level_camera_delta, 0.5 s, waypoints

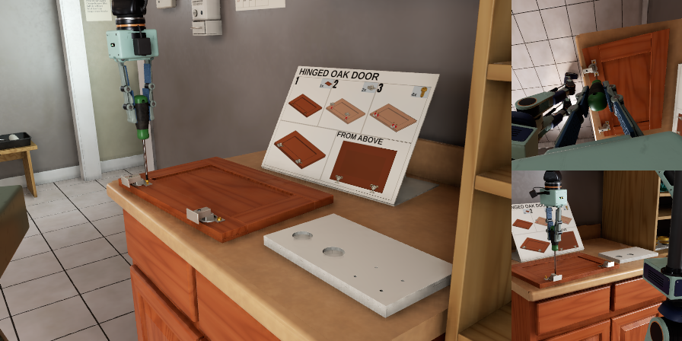R -271 184 1091, 1 100 -1, 74 0 67, 31. Base. Camera 378, -1 29 96, 100 3 0

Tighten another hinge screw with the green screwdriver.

R499492500499488501492 B500500500
